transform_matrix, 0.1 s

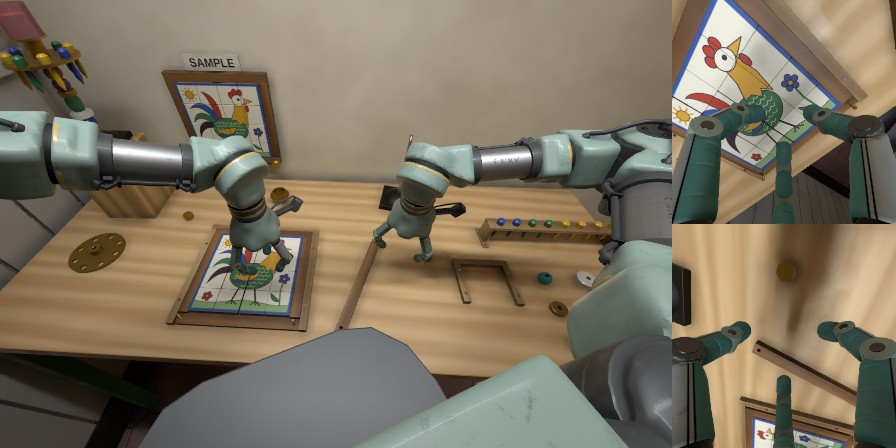R 414 -319 89, 16 -12 -98, -66 72 -20, 77, tips 0 -46 147, 40 23 147, -41 23 147. L 463 -12 102, 0 0 -100, -69 -73 0, 46, tips 0 31 147, 27 -16 147, -27 -15 147. Base. Head -21 47. Camera 100 -31 578, 63 -24 -73, -36 -93 0
right matrix: -0.735 -0.660 0.157 0.414 -0.678 0.725 -0.125 -0.319 -0.031 -0.198 -0.980 0.089; gripper: 0.077; thumb: 0.000 -0.046 0.147; index: 0.040 0.023 0.147; middle: -0.041 0.023 0.147
left matrix: 0.726 -0.688 0.001 0.463 -0.688 -0.726 0.000 -0.012 0.001 -0.001 -1.000 0.102; gripper: 0.046; thumb: 0.000 0.031 0.147; index: 0.027 -0.016 0.147; middle: -0.027 -0.015 0.147
base: 0.000 0.000 0.000
head: -0.368 0.820

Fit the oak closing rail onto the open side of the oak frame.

right matrix: -0.599 -0.787 0.147 0.408 -0.801 0.590 -0.102 -0.379 -0.006 -0.179 -0.984 0.061; index: 0.040 0.024 0.147
left matrix: 0.726 -0.688 0.001 0.446 -0.688 -0.726 -0.004 -0.063 0.003 0.002 -1.000 0.098; middle: -0.027 -0.016 0.147
